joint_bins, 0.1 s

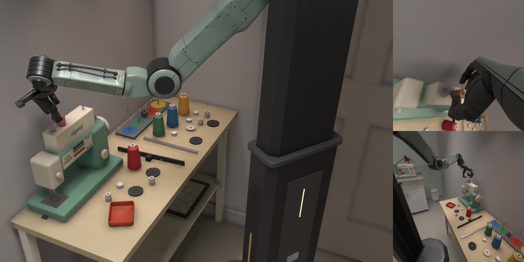R joints -69 39 65 -40 -94 45, 436 555 341, 6 -30 -95, 98 19 0, 22, tips 22 28 128, 22 85 130, 8 52 89, -13 48 80. Torso joints 841. Base. Camera -918 764 1102, 74 -41 -54, -48 -88 0

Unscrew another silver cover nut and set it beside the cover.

127 128 122 127 132 133 48 128 128 128 128 128 128 128 128 128 128 128 128 128 128 128 128
